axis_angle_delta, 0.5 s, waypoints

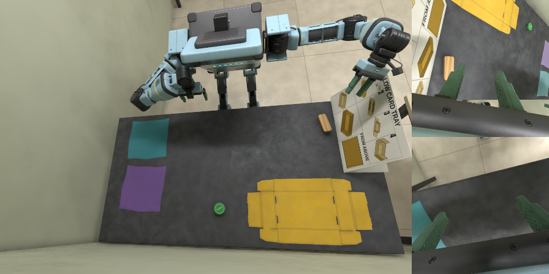R 313 -189 984, 0 0 -100, 0 100 0, 110. L 422 518 1117, 50 -43 -75, -1 -87 49, 48. Base. Camera 944 117 2036, -35 -21 -91, -3 98 -21

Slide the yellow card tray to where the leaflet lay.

right position: 0.0 0.0 0.0
left position: 6.2 -5.8 -3.0; rotation: 0.98 -0.16 0.12 7.0; gripper: 6.4
base: 0.0 0.0 0.0
